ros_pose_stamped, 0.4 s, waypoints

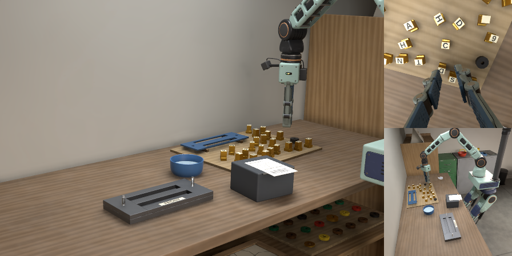R 561 -136 907, -1 0 -100, 58 -82 -1, 28. Base. Camera -522 1166 1298, 74 -62 -25, -64 -77 2
pose: {position: {x: 0.5615, y: -0.1358, z: 0.9065}, orientation: {x: -0.953, y: -0.302, z: 0.006, w: 0.003}}
gripper: {position: 0.0280}
base: {forward: 0.0000, left: 0.0000, turn_left: 0.000}

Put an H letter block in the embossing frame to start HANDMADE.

pose: {position: {x: 0.6449, y: -0.0852, z: 0.8655}, orientation: {x: -0.912, y: -0.410, z: 0.002, w: 0.000}}
base: {forward: -0.0002, left: 0.0001, turn_left: 0.000}
